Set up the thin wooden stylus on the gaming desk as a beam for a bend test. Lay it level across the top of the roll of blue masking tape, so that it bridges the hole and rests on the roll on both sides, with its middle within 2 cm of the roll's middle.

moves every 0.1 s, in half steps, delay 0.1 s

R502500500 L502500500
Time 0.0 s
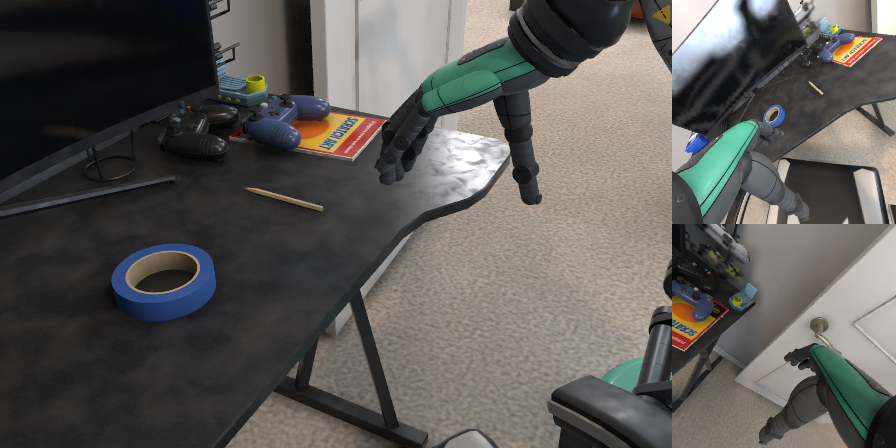C532 R555567555500600500413499550096t515488623i521606624m504606625r487607622l472604602e646567554 L527574381500600500586500450096t515512623i521394624m504394625r487393622l472396602e597586337

R502500500 L502500500m500502500
Li498500500m500519499r500511501l500502501
Li496500500m500544485r500542494l502524507
Li495500500m501554462r502563467l506554496
Lm502539457r503549448l507560468
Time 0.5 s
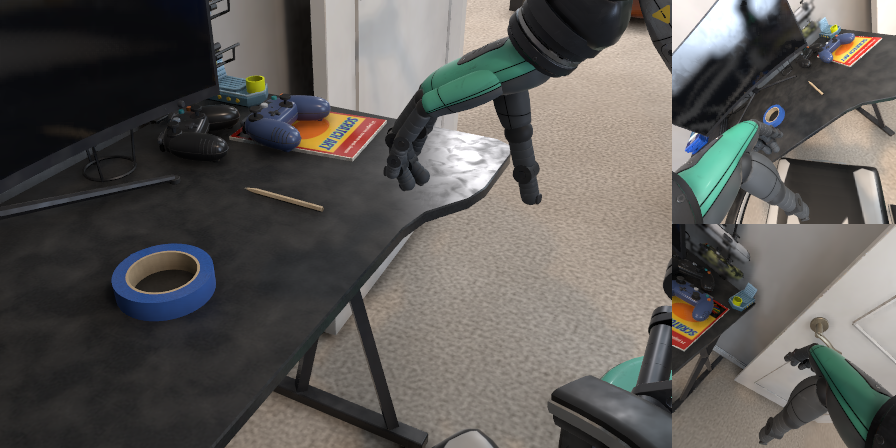C532 R555567555500600500413500550096t515488623i521606624m504606625r487607622l472604602e646567554 L527574381500600500586500450080t515512623i517394624m505441607r488440612l475426609e597586337

Li498500500m502516471l505536455
Lm501503489l501509466
Lm500501494l500499485
Lm500500495r500499495
Ll500500497e493504504
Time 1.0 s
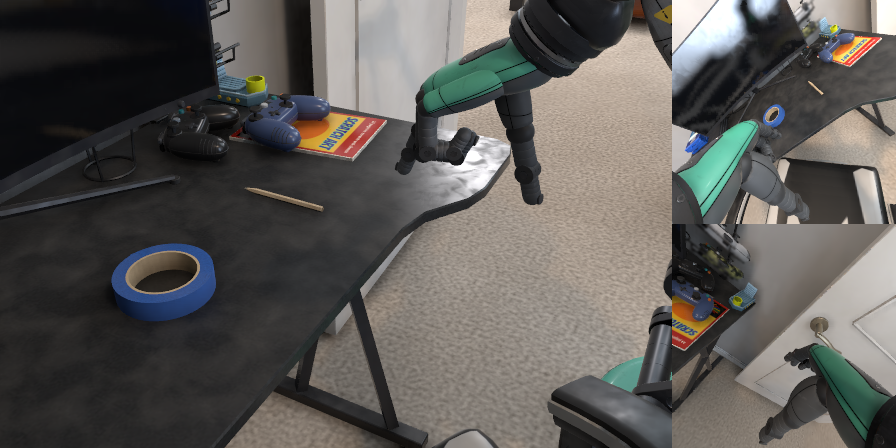C532 R555567555500600500413500550096t515488623i521606624m504606625r487607622l472604602e646567554 L527574380500600500586500450072t515512623i515394624m506457576r490461569l479461561e597586337

L500500500e485512514
Le483520523
L499500502500498500500t500497501i500503501e481518523
L490502519502490501500t500491502i500508502e481506513
L478506536502482501500t500489501i500511501
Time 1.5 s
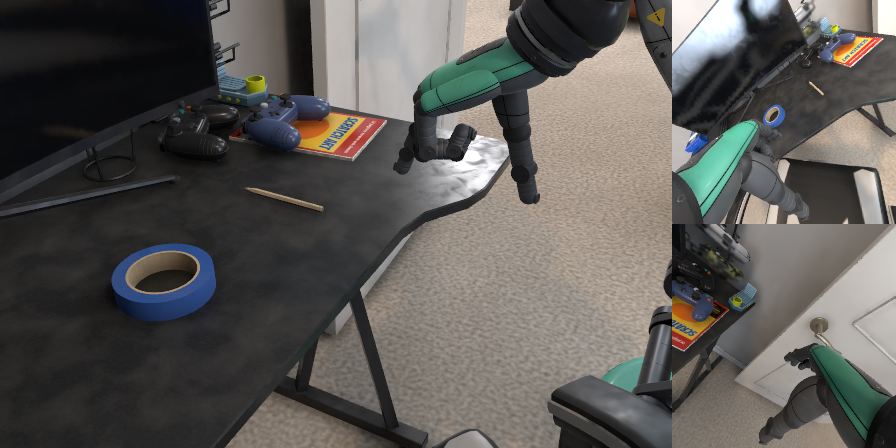C532 R555567555500600500413499550096t515488623i521606624m504606625r487607622l472604602e646567554 L527574381500600500587500451069t515511624i515396624m506456574r490460566l478461559e594589341

L466508556502474501500t500489500i500513499
L458510566504466501500t500491497i500511493
L457514568505462503500t500491492i500512486
L457516570505462503500t501488484i501511485
L457518570507464502500t500490486i501510490
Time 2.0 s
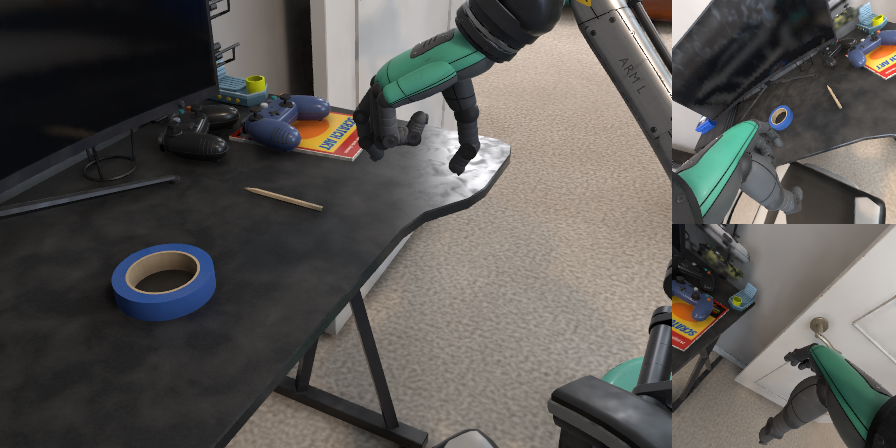C532 R555567555500600501413499550096t515488623i521606624m504606625r487607622l472604602e646567554 L516578399499600503598502479036t516489616i516421612m506456574r490460566l478461559e583581339

L457518570507464502500t500490490i501510496
L459520568507464502500t501489496i501506499
L460522565507464504500t501494499i501505500
L460524563507462504500
L458526564507462502500
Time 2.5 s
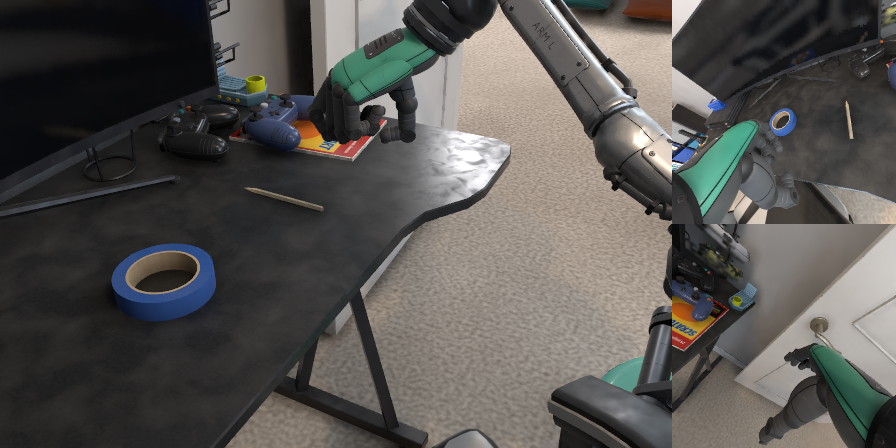C532 R555567555500600501413499550096t515488623i521606624m504606625r487607622l472604602e646567554 L504583416495600507599504512018t517477607i517431608m506456574r490460566l478461559e566568343

L457528568505464503500
L459532570505464503500t500499500
L461534569505464503500
L463536567505464503500t500502499i500502499
L464540564505464503500t500498498i501505498m500500498r500500498l501499499
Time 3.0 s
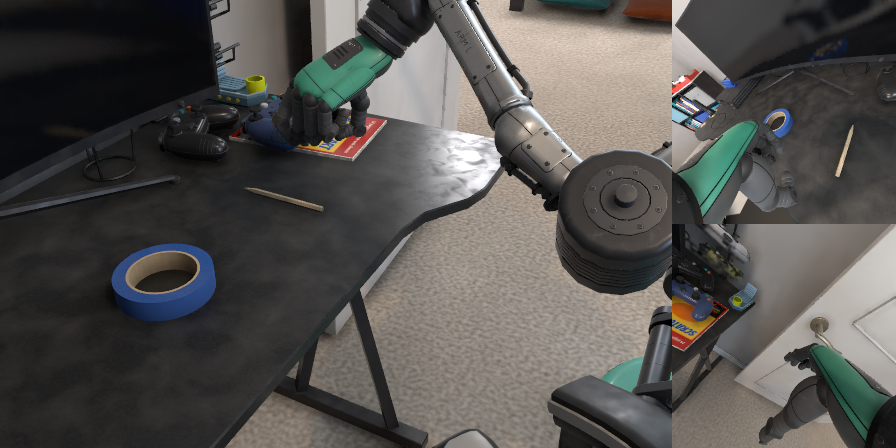C532 R555567555500600501413500550096t515488623i521606624m504606625r487607622l472604602e646567554 L493591434491599510590504544017t517477607i517432608m506456574r490460566l478461559e554579369

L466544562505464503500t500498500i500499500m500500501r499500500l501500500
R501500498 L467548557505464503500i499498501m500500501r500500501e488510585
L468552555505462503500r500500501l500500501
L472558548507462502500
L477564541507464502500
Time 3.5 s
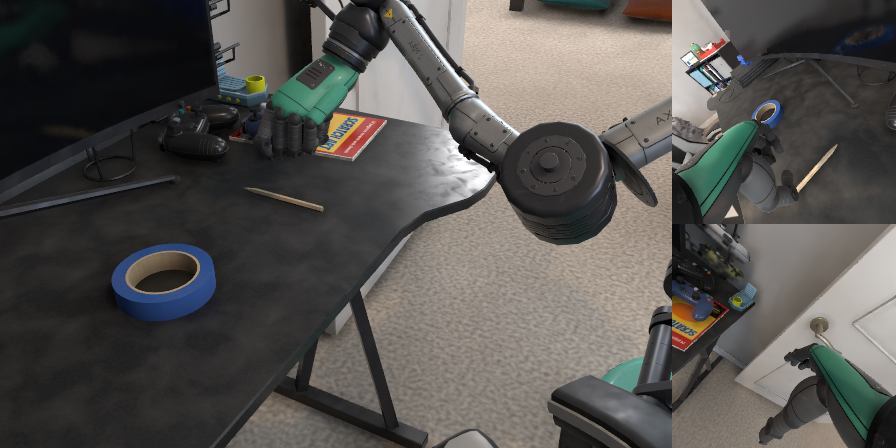C532 R555567555500600500413499550096t515488623i521606624m504606625r487607622l472604602e646567554 L484604449486599510570502571015t517475607i517432608m506456574r490460566l479461560e551582391

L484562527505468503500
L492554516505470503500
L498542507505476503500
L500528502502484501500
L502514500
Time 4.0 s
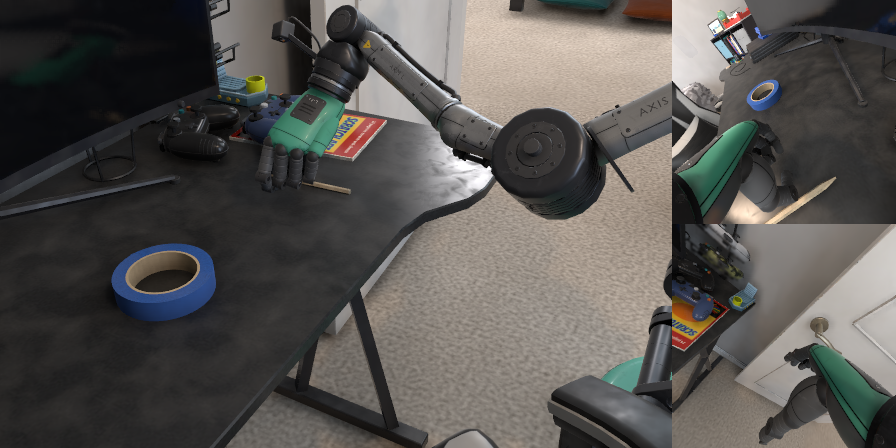C532 R555567555500600500413500550096t515488623i521606624m504606625r487607622l472604602e646567554 L481616453482598510552500586015t517475607i517432608m506456574r490460566l479461560e553584402

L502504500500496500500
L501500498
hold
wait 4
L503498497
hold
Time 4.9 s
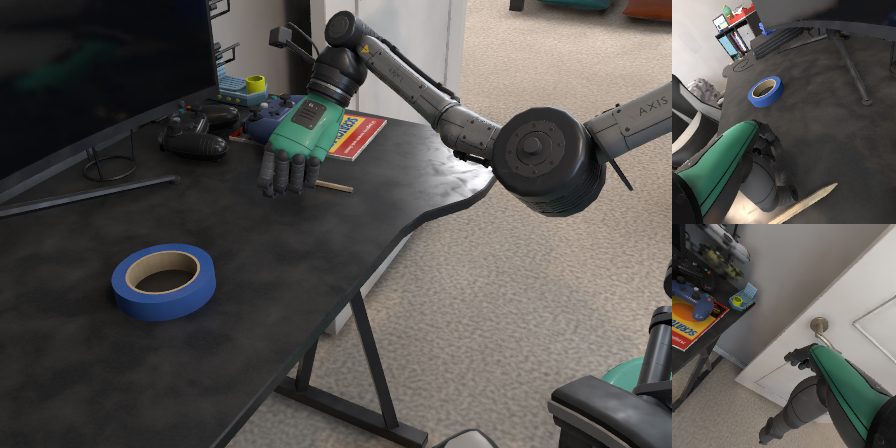C532 R555567555500600500413500550096t515488623i521606624m504606625r487607622l472604602e646567554 L481617453482598510550500587015t517475607i517432608m506456574r490460566l479461560e554584403

L502498500
hold
L507496504
L516492515502498500500
L524490523502496501500
L527492526500494502500
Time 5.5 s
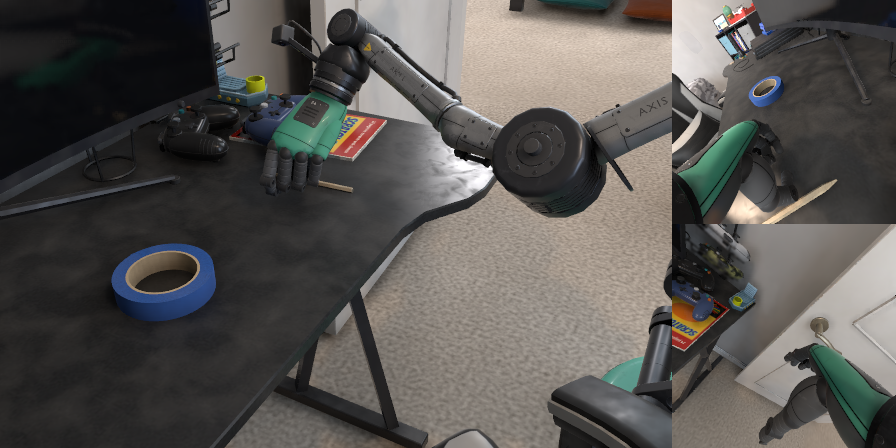C532 R555567555500600500413500550096t515488623i521606624m504606625r487607622l472604602e646567554 L482616455482598510550500587015t517475607i517432608m506456574r490460566l479461560e554584403

L527498526500494500500
L527500526500494500500
L525504525500494500500e503496522
L524506521500494500500
L516506515
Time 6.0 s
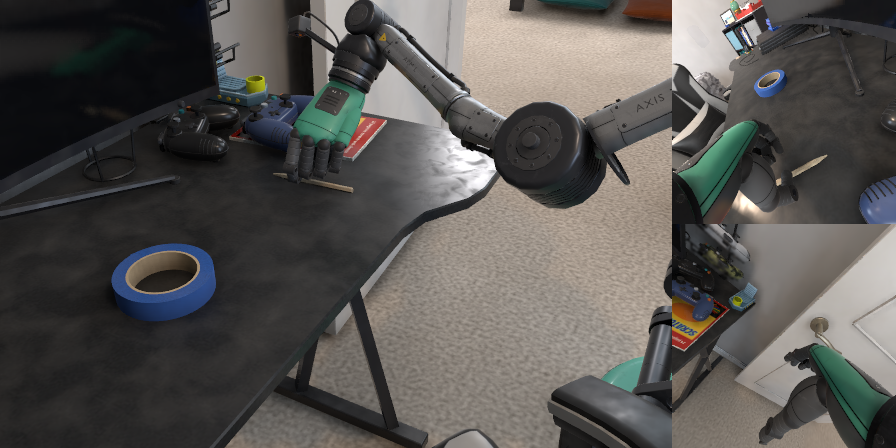C532 R555567555500600500413500550096t515488623i521606624m504606625r487607622l472604602e646567554 L489616462481598509545500590015t517475607i517432608m506456574r490460566l479461560e556585410

hold
hold
hold
L502500500
L500506500
L500510498500498498500
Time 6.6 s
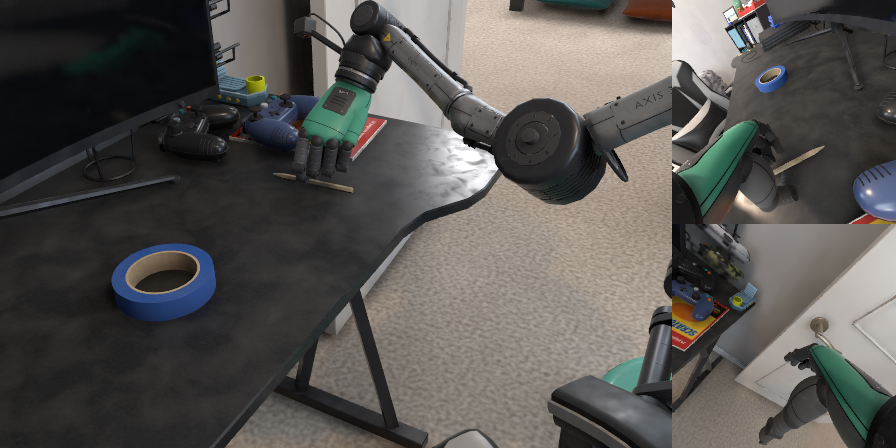C532 R555567555500600500413500550096t515488623i521606624m504606625r487607622l472604602e646567554 L490617464481598510544500590015t517475607i517432608m506456574r490460566l479461560e556585411

L500510498
L500508498
L500510498
L501510498
L502510500
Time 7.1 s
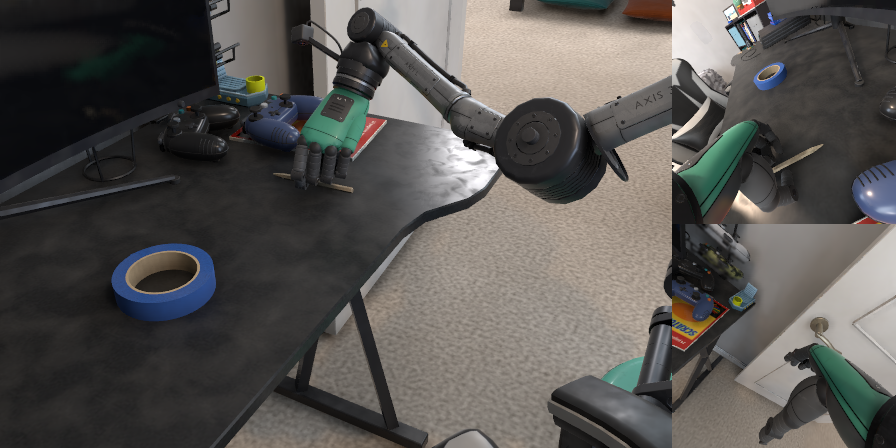C532 R555567555500600500413500550096t515488623i521606624m504606625r487607622l472604602e646567554 L490620463482598509543500590015t517475607i517432608m506456574r490460566l479461560e557585411

L502512500
L502512500
L501510498
L501498498
hold
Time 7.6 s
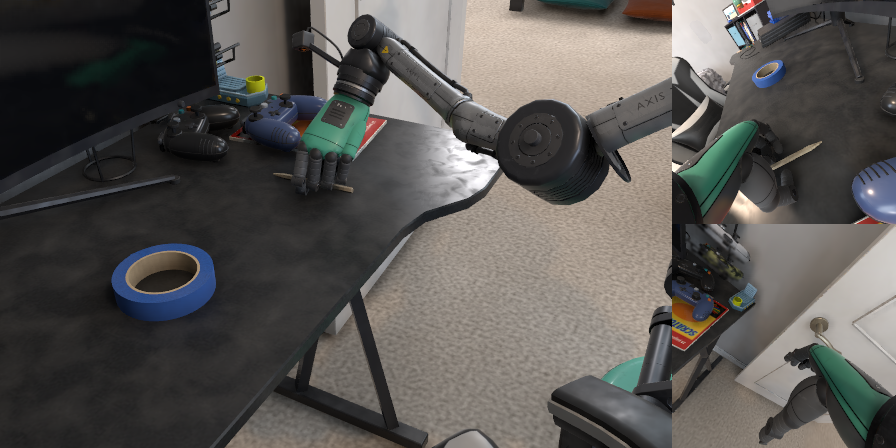C532 R555567555500600500413499550096t515488623i521606624m504606625r487607622l472604602e646567554 L490622464481598509543500590015t517474606i517432608m506456574r490460566l479461560e557586411

hold
hold
hold
hold
Lt501495500i501505500
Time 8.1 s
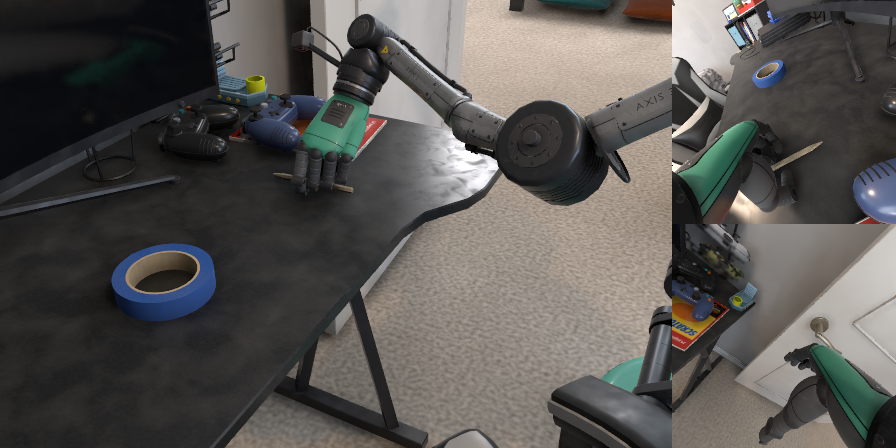C532 R555567555500600500413500550096t515488623i521606624m504606625r487607622l472604602e646567554 L490622463482598509543500590015t517475606i517432608m506456574r490460566l479461560e557586411

L502500500
Li501505500
L502502500t500498500i500505500
Li500505500
Lt500498500i501505500
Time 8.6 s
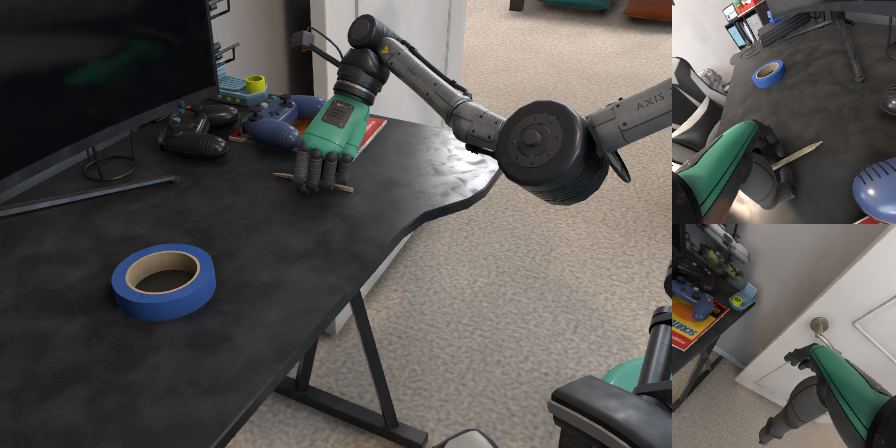C532 R555567555500600500413499550096t515488623i521606624m504606625r487607622l472604602e646567554 L490622464482598509543500590006t518469606i518440608m506456574r490460566l479461560e557586411

L500504498t500497500i501505500
Lt500496500i501505500
L501502498t500496500i500505500
L502502500t500496500i500505500
Lt500501500i500501500
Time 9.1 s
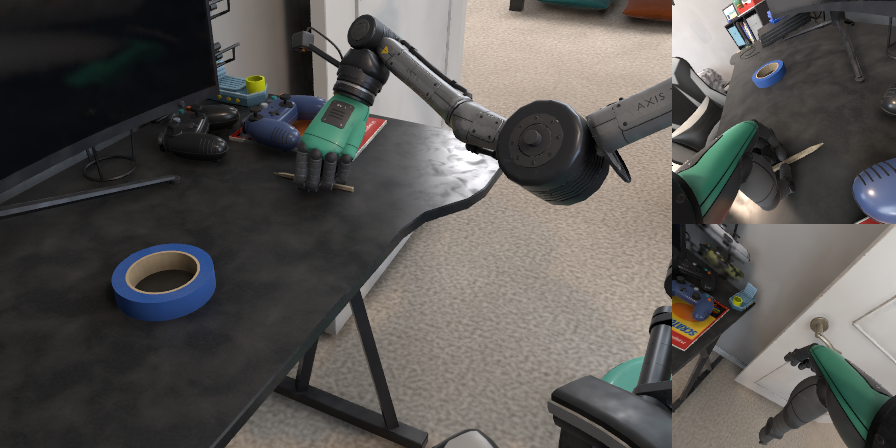C532 R555567555500600500413500550096t515488623i521606624m504606625r487607622l472604602e646567554 L490622463482598509543500590000t518465606i519446608m506456574r490460566l479461560e557586411

Lt500499499i501502498m500500498r500500499l500500499
Lt500498498i501503497m500500497r500500497l501500497
Lt500496498i500504498m500500497
Lt500497499m500500497r500500497l501500497
Lm500500497r500500497
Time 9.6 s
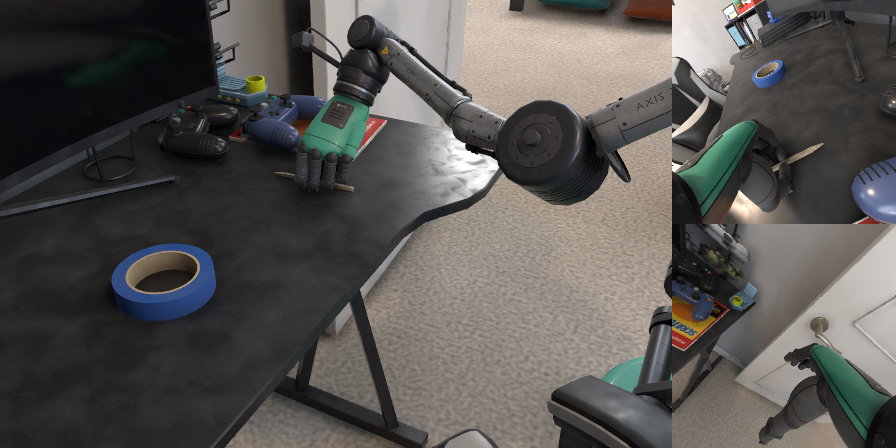C532 R555567555500600500413500550096t515488623i521606624m504606625r487607622l472604602e646567554 L490622464482598509543500590000t518465605i519447607m506456571r490460563l479461557e557586411

Lm500500497r500500497l500500498
Lm500500497r500500497l500500498
hold
L502496500m500500497r500499498l500499498
L501490498
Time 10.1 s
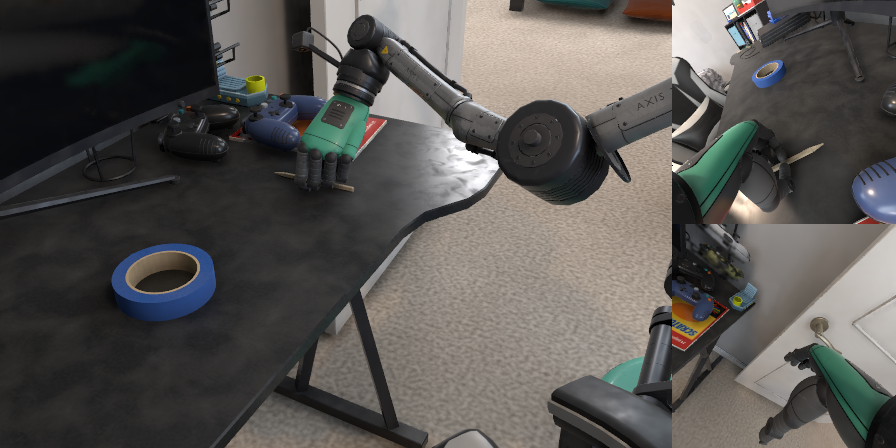C532 R555567555500600500413500550096t515488623i521606624m504606625r487607622l472604602e646567554 L490622464482598509543500590000t518465606i519447607m506456567r490460559l479461554e557586411

L501482498
L500476498t500497499m500499499r499499499l500499499
L499470496t500498499i500502499m500500501r499499500l500499500
L493466489m500500502r500499501l500500501
L484464477r500500502l501501502
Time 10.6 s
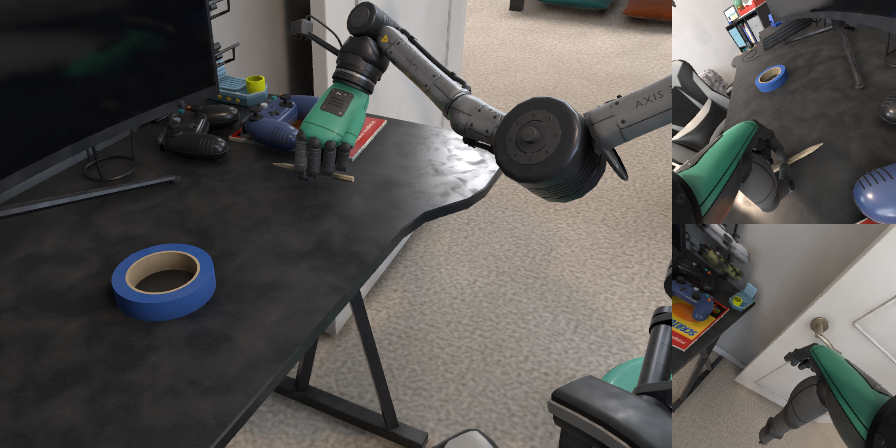C532 R555567555500600500413500550096t515488623i521606624m504606625r487607622l472604602e646567554 L490617463482598509543500590000t518465606i519447608m507456565r490459558l478459552e556585411

L477466462m500500502
L467470448
L457476434
L452482427
L448486422e483484455
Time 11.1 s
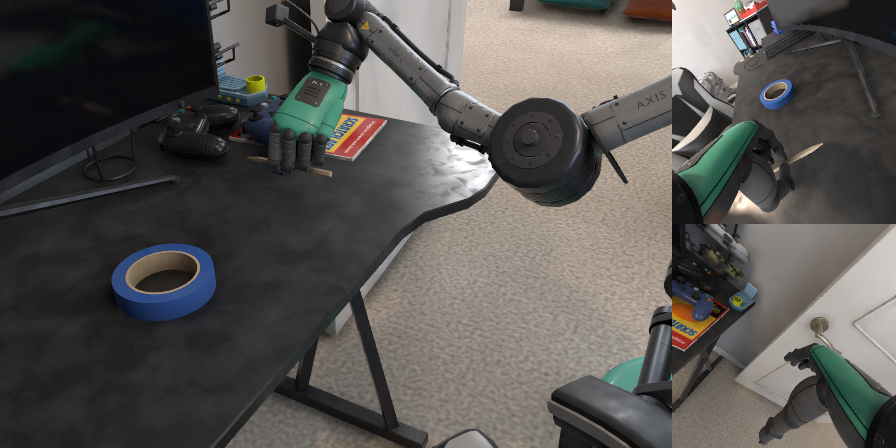C532 R555567555500600500413500550096t515488623i521606624m504606625r487607622l472604602e646567554 L480609449482598509543499590000t518465606i519447608m507456568r490459560l479460554e552582402

L446490422
L446492421
L448494422
L448496422
L448498422
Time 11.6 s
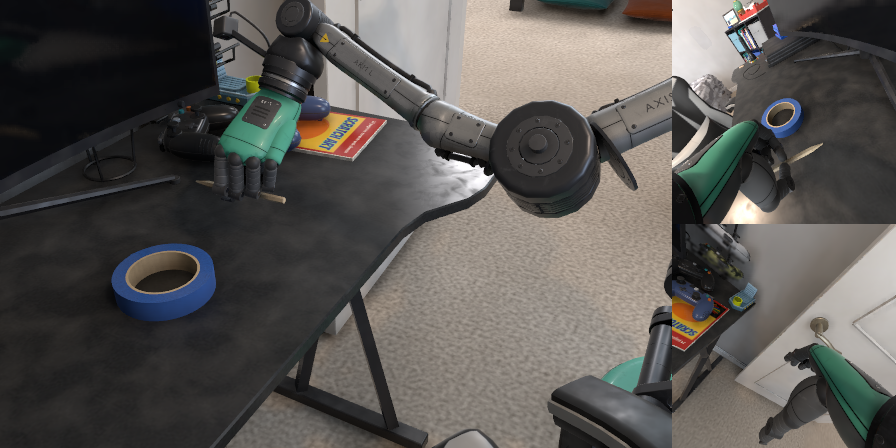C532 R555567555500600500413500550096t515488623i521606624m504606625r487607622l472604602e646567554 L465607429482598509543499590000t518465606i519447608m507456568r490459560l479460554e549578392

L448502422
L451504423
L456508430t500497499i501503498
L463508441i501504498m500500499
L468508452r500499499l500499499e492482492
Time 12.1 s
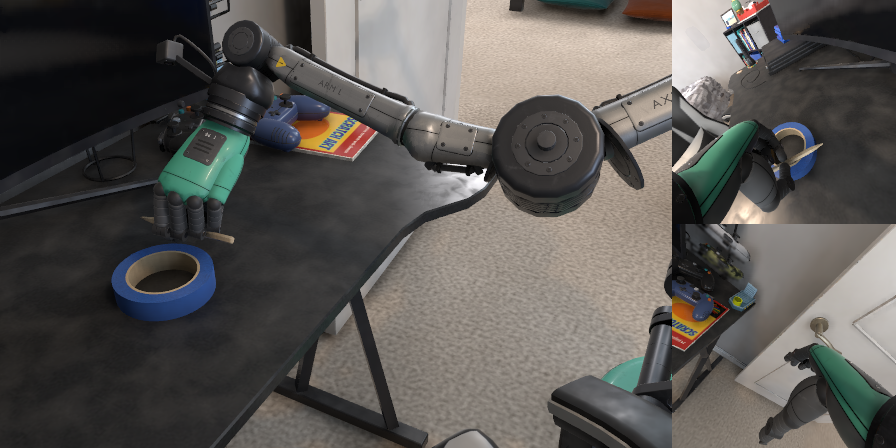C532 R555567555500600500413500550096t515488623i521606624m504606625r487607622l472604602e646567554 L453609411482598509543499590000t518465606i519447608m507456567r490459560l479460554e547574387

L477510464t500496499m500500498r500499498
L486512477l500499499
L495508487t500497499
L499502494t500498499i500503498
Lm500500501r500500501l500501501
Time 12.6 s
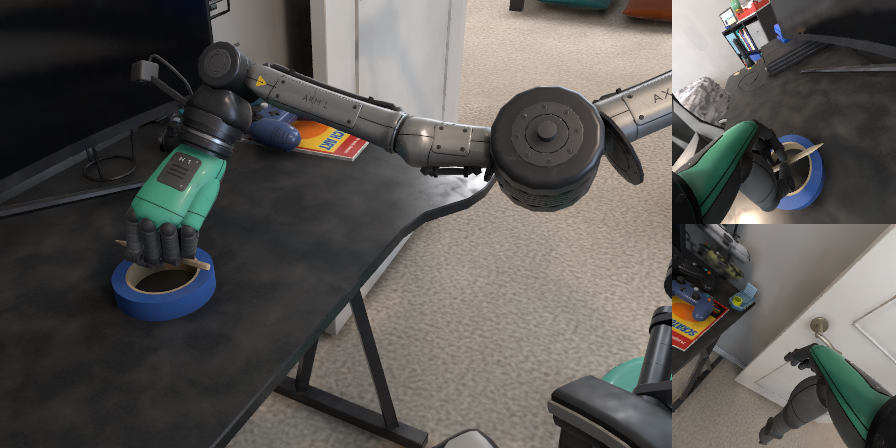C532 R555567555500600500413500550096t515488623i521606624m504606625r487607622l472604602e646567554 L449611405482598509543500590000t518465606i519447608m507456565r490458558l478459553e546572386

Lm500500502
Lr500501502
L502502500
L500506498
L499508496
L499508496
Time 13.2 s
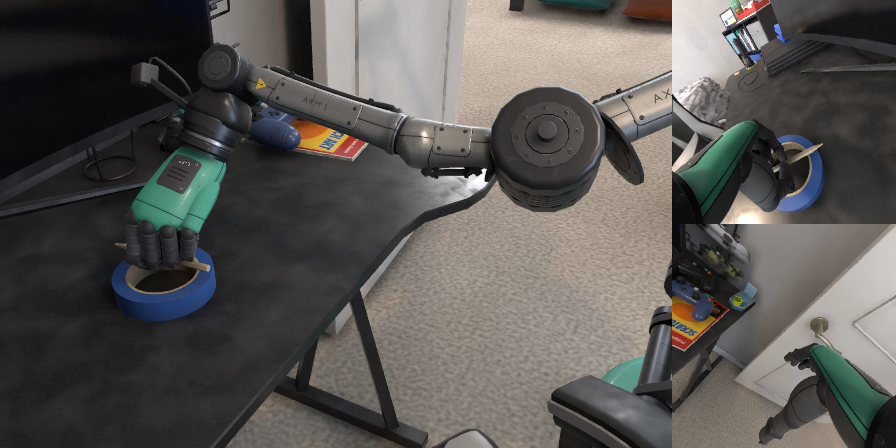C532 R555567555500600500413500550096t515488623i521606624m504606625r487607622l472604602e646567554 L448612405482598509543500590000t518465606i519447608m507456567r490459560l478460554e546572387

L499510496
L500510498
L502510500
L502510500
L502510500
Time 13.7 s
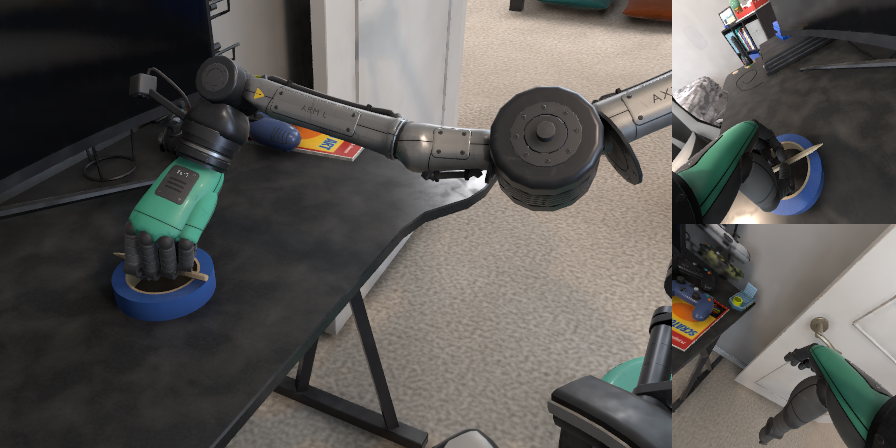C532 R555567555500600500413500550096t515488623i521606624m504606625r487607622l472604602e646567554 L448615404482598509543500590000t518465606i519448608m507456567r490459560l478460554e547573387

L502498500
hold
hold
hold
hold
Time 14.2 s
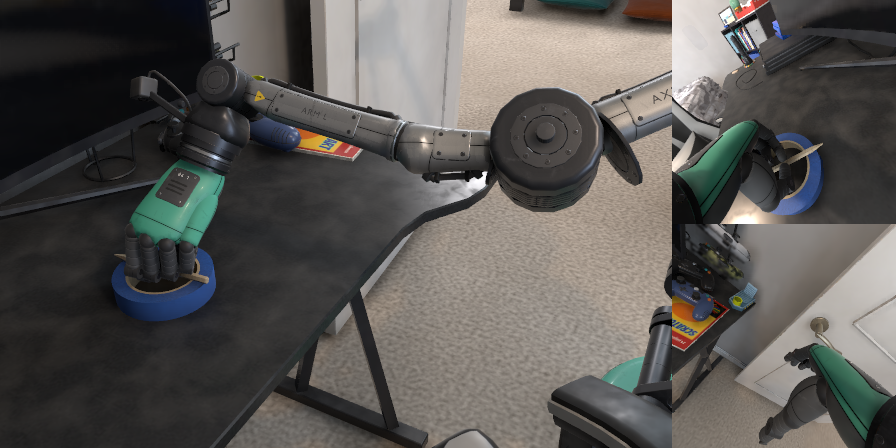C532 R555567555500600500413500550096t515488623i521606624m504606625r487607622l472604602e646567554 L448615405482598509543500590000t518465606i519448608m507456567r490459560l478460554e547573387

hold
Li500502499m500500501l501500501
Lt500499500i500501500
Lt500501500i500499500m500500499l500500499
Lm500500499l499500499
Lt500502500i500498500
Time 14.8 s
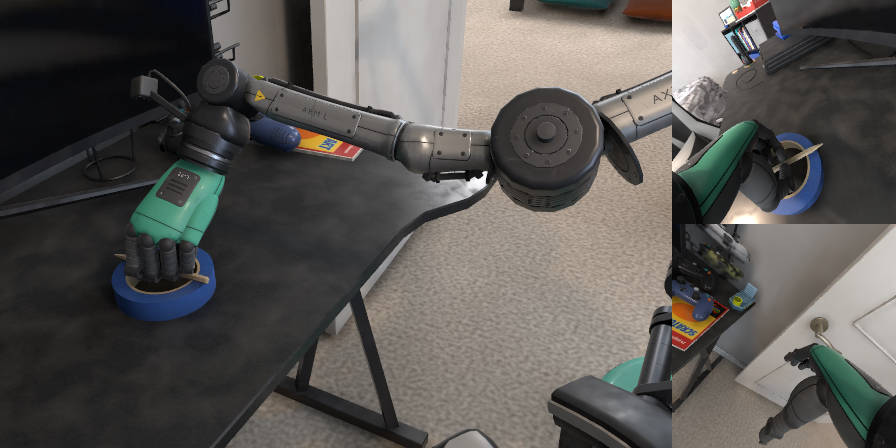C532 R555567555500600500413500550096t515488623i521606624m504606625r487607622l472604602e646567554 L448615404482598509543500590000t518466606i519447608m507456567r490459560l478460554e547573387

Lt500503500i500497500
Lt500505501i499495500m500500501l501500501
Lt500503500i499492500m500500504r500500502l501500502
Lt500501500m500500505
Lt500499500m500500502r500500503l500500502
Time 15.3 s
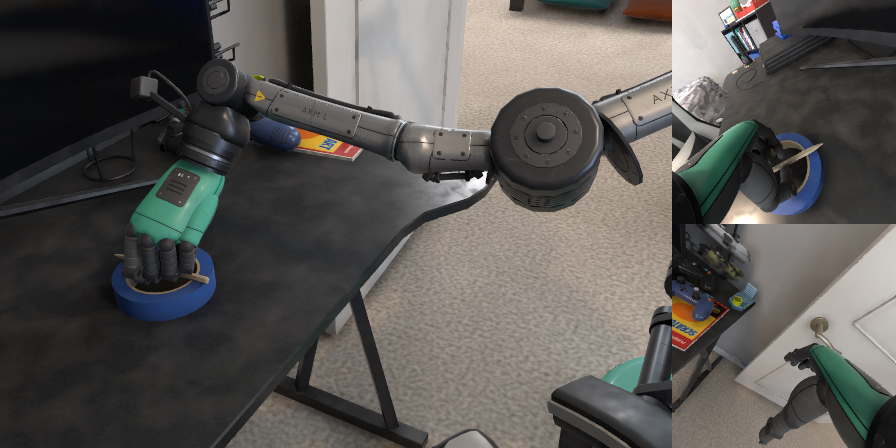C532 R555567555500600500413500550096t515488623i521606624m504606625r487607622l472604602e646567554 L448615404482598509543500590006t518470607i518441608m507456569r490459561l478460555e547573387

Lt500501500i500497500m499500503
L502490500t500504500i499495500r500500502l500500502
L504476499r500500502
L507458496m500500501l500500502
L511446495r500501501
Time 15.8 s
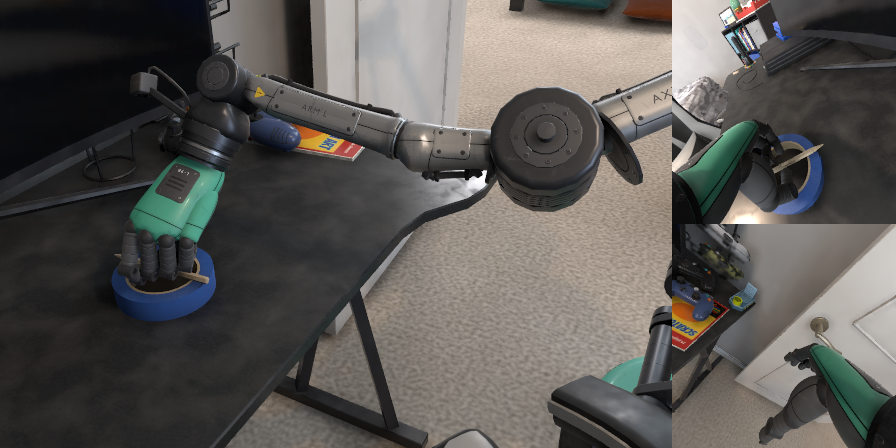C532 R555567555500600500413500550096t515488623i521606624m504606625r487607622l472604602e646567554 L448612405482598509543500590014t518473606i517433608m506456573r490459565l478460558e546572386

L519440493l501500501
L529442491l501501501
L538446487
L546450485
L552456483
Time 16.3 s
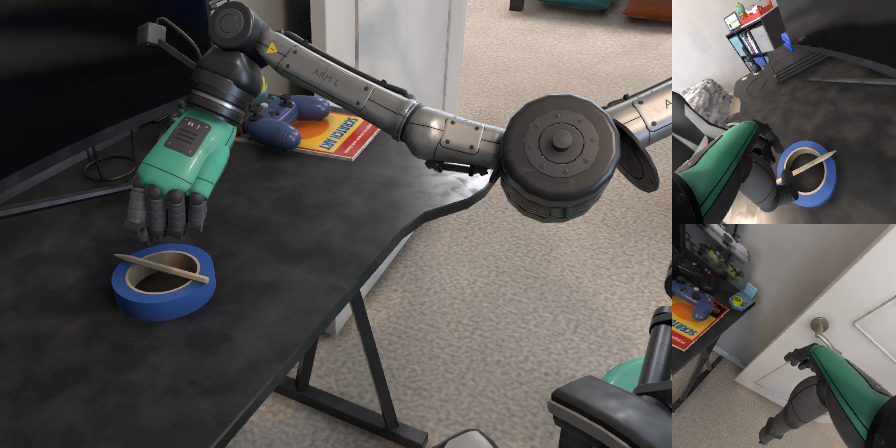C532 R555567555500600500413500550096t515488623i521606624m504606625r487607622l472604602e646567554 L455598402481598509543500590014t518474606i517433608m506457574r490460566l479461560e548573378

L553464483
L550472484
L540480486e511500469
L525490492e505496480
hold
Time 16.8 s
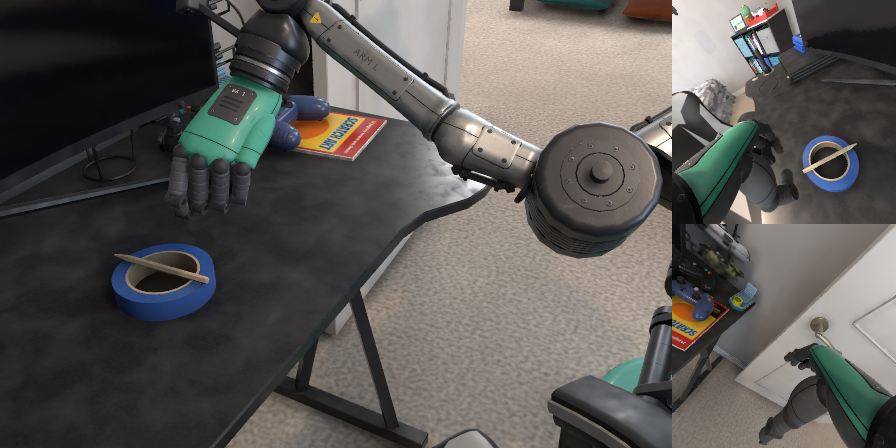C532 R555567555500600500413500550096t515488623i521606624m504606625r487607622l472604602e646567554 L467590399481598509543500590014t518474606i517433608m506457574r490460566l479461560e551574369

hold
hold
hold
hold
hold
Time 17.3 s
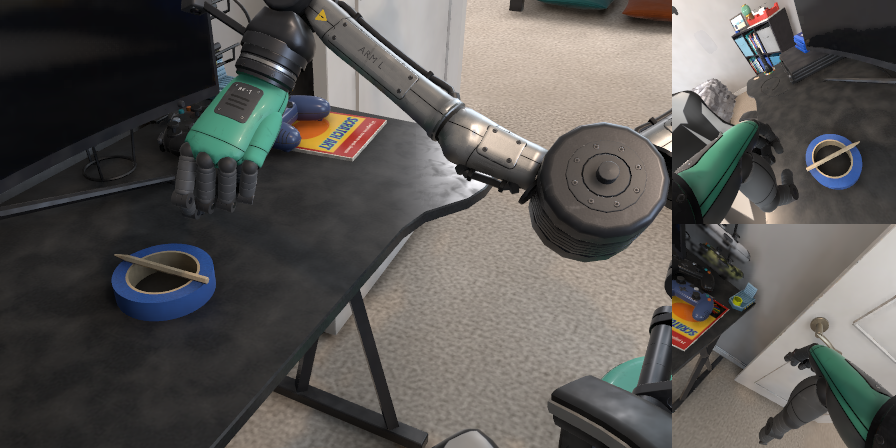C532 R555567555500600500413500550096t515488623i521606624m504606625r487607622l472604602e646567554 L467590399482598509543500590014t518474606i517433608m506457574r490460566l479461560e551574369

hold
hold
hold
hold
hold
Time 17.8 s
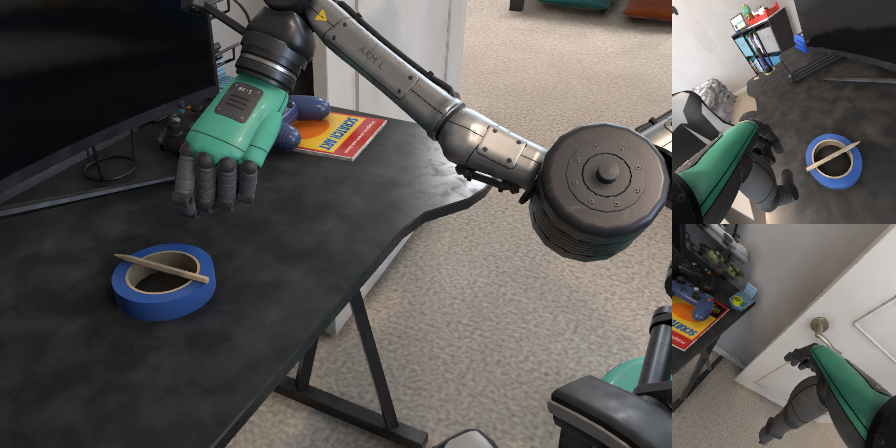C532 R555567555500600500413500550096t515488623i521606624m504606625r487607622l472604602e646567554 L467590399482598509543500590014t518474606i517433608m506457574r490460566l479461560e551574369

done
